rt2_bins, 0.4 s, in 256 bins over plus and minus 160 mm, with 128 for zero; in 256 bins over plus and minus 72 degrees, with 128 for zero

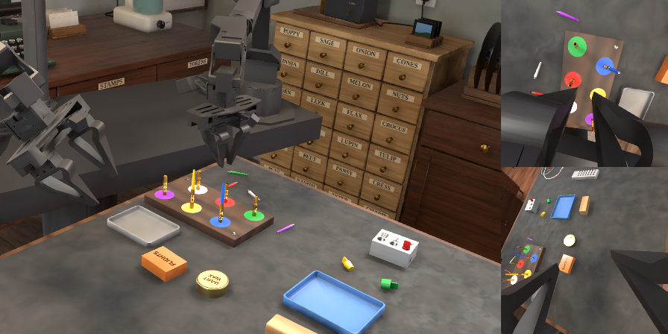R 514 -234 201, 42 49 -77, 62 -77 -15, 66. L 399 82 120, 4 2 -100, 11 -99 -1, 19. Camera 1185 -601 597, -65 63 -42, 65 75 10

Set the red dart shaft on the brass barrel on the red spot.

0 128 128 128 128 128 128 0 96 153 104 134 122 208 181
